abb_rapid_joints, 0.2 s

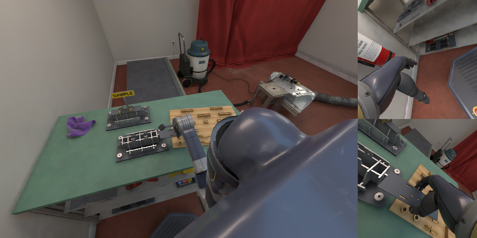R joints 44 3 -19 106 -4 -72 8, 428 -378 973, 0 0 -100, 84 -54 0, 52, tips 15 13 124, 24 80 125, 7 80 126, -10 42 56, -22 42 51. L joints -26 -31 8 36 17 31 4, 92 271 616, 0 0 -100, -100 0 0, 96, tips 15 12 123, 21 -106 124, 4 -106 125, -13 -107 122, -28 -104 102. Torso joints 745. Base. Head -45 48. Camera 87 -56 1605, 48 -47 -74, -70 -71 0
T_ROB_R: MoveAbsJ [44.5,2.6,-19.4,106.2,-4.4,-71.9,8.1], vmax, fine, tool0;
T_ROB_R: g_MoveTo 52.2;
T_ROB_R: Set_thumb [15.0,13.2,124.4];
T_ROB_R: Set_index [23.7,80.4,125.2];
T_ROB_R: Set_middle [6.6,80.4,125.5];
T_ROB_R: Set_ring [-10.3,42.1,56.2];
T_ROB_R: Set_little [-21.9,42.2,50.8];
T_ROB_L: MoveAbsJ [-26.2,-31.1,7.7,36.4,16.7,30.6,3.8], vmax, fine, tool0;
T_ROB_L: g_MoveTo 96.0;
T_ROB_L: Set_thumb [15.0,12.0,123.1];
T_ROB_L: Set_index [21.1,-105.7,124.2];
T_ROB_L: Set_middle [4.0,-106.2,125.3];
T_ROB_L: Set_ring [-12.5,-106.9,121.5];
T_ROB_L: Set_little [-28.2,-104.4,102.2];
Set_torso [745.5];
Set_base [0.0,0.0,0.0];
Set_head [-44.7,47.9];

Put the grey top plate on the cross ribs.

T_ROB_R: MoveAbsJ [38.7,6.3,-23.4,104.7,-7.9,-74.8,17.0], vmax, fine, tool0;
T_ROB_R: g_MoveTo 37.2;
T_ROB_R: Set_thumb [17.2,43.3,118.2];
T_ROB_R: Set_index [22.5,65.8,123.2];
T_ROB_R: Set_middle [5.6,64.8,121.2];
T_ROB_R: Set_ring [-10.5,42.3,56.1];
T_ROB_R: Set_little [-21.5,42.2,50.6];
T_ROB_L: MoveAbsJ [-26.3,-31.0,7.7,36.2,16.7,30.6,3.9], vmax, fine, tool0;
